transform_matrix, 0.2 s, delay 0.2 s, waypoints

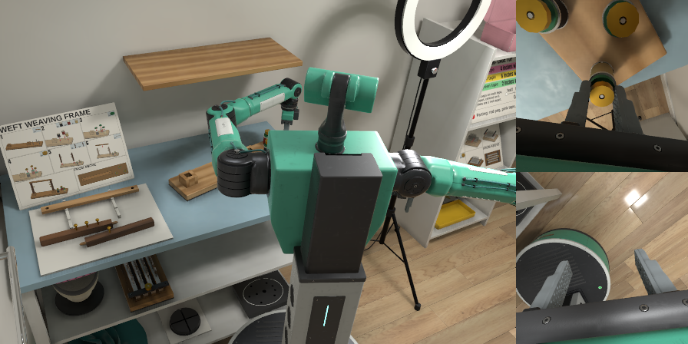R 336 -373 6, 0 0 -100, -16 -99 0, 76. L 716 8 100, 0 0 -100, 98 -19 0, 27. Base. Camera -1032 308 1151, 81 -9 -58, -7 -100 5
right matrix: 0.987 -0.164 0.003 0.336 -0.164 -0.987 0.000 -0.373 0.003 -0.001 -1.000 0.006; gripper: 0.076
left matrix: 0.194 0.981 0.002 0.716 0.981 -0.193 -0.004 0.008 -0.004 0.003 -1.000 0.100; gripper: 0.027
base: 0.000 0.000 0.000

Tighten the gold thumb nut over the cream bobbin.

right matrix: 0.986 -0.169 0.001 0.336 -0.169 -0.986 0.000 -0.372 0.001 0.000 -1.000 0.007
left matrix: 0.836 0.549 -0.002 0.716 0.549 -0.836 -0.003 0.008 -0.004 0.001 -1.000 0.101; gripper: 0.000
base: 0.000 -0.001 -0.001
